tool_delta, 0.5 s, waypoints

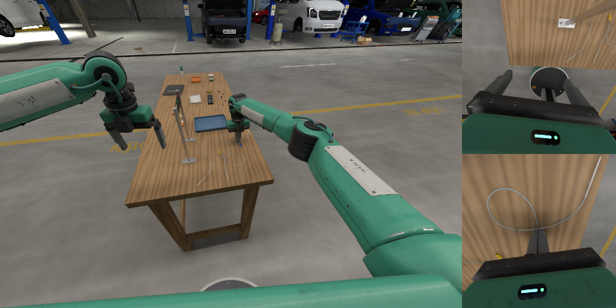R 38 523 648, 2 100 -7, 95 0 32, 1. L -271 312 364, 0 100 0, 100 0 6, 110. Camera 536, 0 69 72, 100 0 0

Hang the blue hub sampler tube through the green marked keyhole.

R499500493500500500499 L500500500500500500500
